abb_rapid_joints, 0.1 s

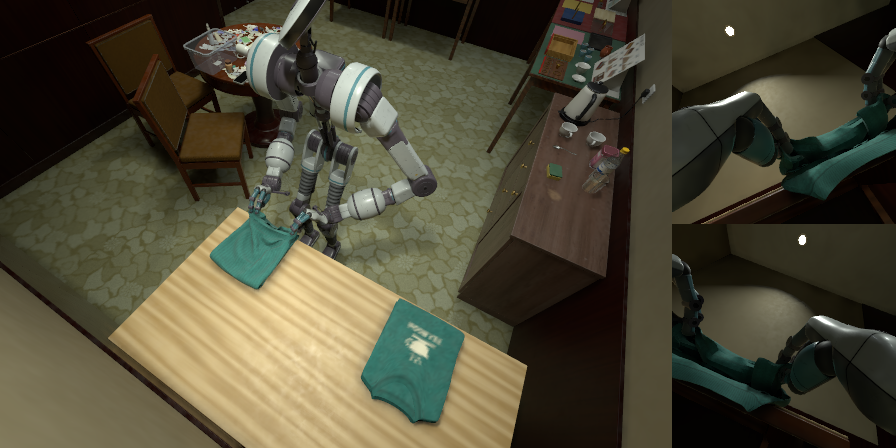R joints -19 13 -15 113 6 43 -4, 408 -90 853, 95 28 -17, 17 5 98, 0, tips 21 55 150, 33 71 153, 6 71 153. L joints -4 41 -43 113 -130 -60 140, 407 118 854, 95 -25 -17, -16 5 -99, 0, tips 8 -63 147, 30 -54 149, 7 -76 157. Torso joints 517. Base. Camera 980 610 2012, -50 -25 -83, -50 86 5
T_ROB_R: MoveAbsJ [-18.9,13.4,-14.8,112.8,5.8,42.8,-4.3], vmax, fine, tool0;
T_ROB_R: g_MoveTo 0.0;
T_ROB_R: Set_thumb [20.6,55.3,149.6];
T_ROB_R: Set_index [33.1,70.9,153.4];
T_ROB_R: Set_middle [6.1,70.7,153.3];
T_ROB_L: MoveAbsJ [-4.5,40.8,-42.7,113.1,-130.5,-59.7,139.8], vmax, fine, tool0;
T_ROB_L: g_MoveTo 0.0;
T_ROB_L: Set_thumb [8.2,-63.1,146.7];
T_ROB_L: Set_index [29.5,-54.3,149.1];
T_ROB_L: Set_middle [6.8,-75.6,156.6];
Set_torso [517.5];
Set_base [0.0,0.0,0.0];

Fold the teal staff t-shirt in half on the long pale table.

T_ROB_R: MoveAbsJ [-19.6,13.4,-14.9,112.2,5.7,44.0,-4.3], vmax, fine, tool0;
T_ROB_R: g_MoveTo 0.2;
T_ROB_R: Set_thumb [26.6,81.9,136.1];
T_ROB_R: Set_index [29.3,49.3,143.7];
T_ROB_R: Set_middle [6.6,60.9,148.8];
T_ROB_L: MoveAbsJ [-4.8,40.9,-43.0,112.5,-131.0,-60.7,140.2], vmax, fine, tool0;
T_ROB_L: Set_thumb [25.6,-86.5,135.5];
T_ROB_L: Set_index [28.6,-44.3,143.4];
T_ROB_L: Set_middle [7.0,-56.6,147.7];
Set_base [0.0,-0.1,0.0];
